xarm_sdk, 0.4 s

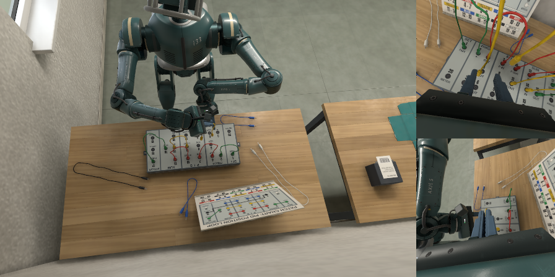R 479 78 338, -20 63 -75, 98 16 -13, 3. L 432 89 164, 63 13 -77, 19 -98 0, 38. Base. Camera 867 -8 1243, -33 8 -94, 11 99 4
right.set_servo_cartesian([479.0, 78.1, 338.2, -170.4, -40.1, 93.0])
right.set_gripper_position(23)
left.set_servo_cartesian([431.5, 88.8, 163.8, -179.8, -40.0, 11.0])
left.set_gripper_position(290)
base.move(0.0, 0.0, 0.0)

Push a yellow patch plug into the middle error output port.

right.set_servo_cartesian([478.4, 77.8, 332.8, -170.4, -40.1, 93.0])
right.set_gripper_position(45)
left.set_servo_cartesian([437.0, 90.6, 156.2, -179.5, -40.1, 11.2])
base.move(0.1, -0.1, 0.0)
